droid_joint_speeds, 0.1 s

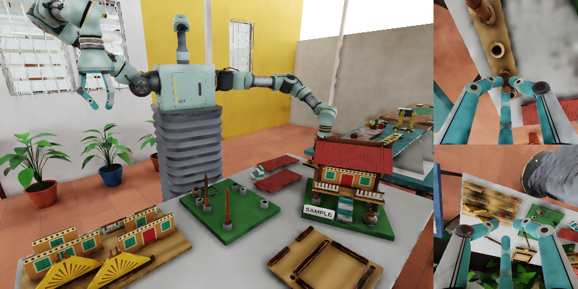R joints -13 130 22 113 -80 95 93, 375 -362 440, 0 0 -100, 0 100 0, 29, tips 0 -23 147, 20 11 147, -20 11 147. L joints 82 78 -118 70 -96 66 -92, 370 642 66, 0 0 -100, 45 -89 0, 13, tips 0 15 147, 12 -6 147, -12 -7 147. Torso joints 435. Base. Camera 1104 -328 530, -86 40 -33, 43 90 -2

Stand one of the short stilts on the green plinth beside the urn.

[0.00, 0.00, 0.00, 0.00, 0.00, 0.00, 0.00, 0.79, 0.000, 0.000, 0.000, 0.000, 0.000, 0.000, 0.000, 0.000, 0.000, 0.00, 0.00, 0.00, 0.00, 0.00, 0.00, 0.00, 1.00, 0.000, -0.029, -0.013, -0.022, 0.004, -0.008, 0.024, 0.013, -0.008, 0.000, 0.000, 0.000, 0.00]
